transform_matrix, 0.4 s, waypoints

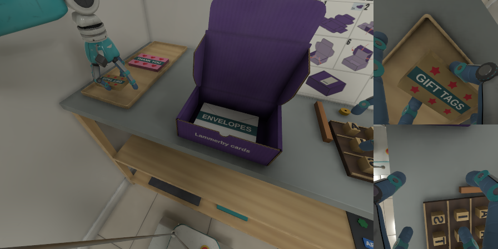R 412 -237 922, 14 26 -95, 70 -70 -9, 94, tips 0 -54 123, 54 0 123, 0 53 123, -54 0 123. L 448 392 862, 1 0 -100, -100 0 -1, 49, tips 0 31 123, 76 0 122, 0 -32 123, -80 0 120. Base. Head 21 49. Camera 149 28 1126, 61 24 -76, 36 -93 0
right matrix: 0.695 0.705 0.143 0.412 0.661 -0.704 0.260 -0.237 0.284 -0.086 -0.955 0.922; gripper: 0.094; thumb: 0.000 -0.054 0.123; index: 0.054 0.000 0.123; middle: 0.000 0.053 0.123; ring: -0.054 0.000 0.123
left matrix: -0.001 -1.000 0.011 0.448 -1.000 0.001 0.002 0.392 -0.002 -0.011 -1.000 0.862; gripper: 0.049; thumb: 0.000 0.031 0.123; index: 0.076 0.000 0.122; middle: 0.000 -0.032 0.123; ring: -0.080 0.000 0.120
base: 0.000 0.000 0.000
head: 0.371 0.858

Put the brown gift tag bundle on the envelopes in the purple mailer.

right matrix: 0.695 0.705 0.144 0.412 0.661 -0.704 0.260 -0.237 0.284 -0.086 -0.955 0.922
left matrix: -0.019 -0.986 0.165 0.410 -1.000 0.020 0.000 0.310 -0.003 -0.165 -0.986 0.899; gripper: 0.034; thumb: 0.000 0.012 0.116; index: 0.075 0.000 0.122; middle: 0.000 -0.006 0.113; ring: -0.075 0.000 0.122
head: 0.373 0.858
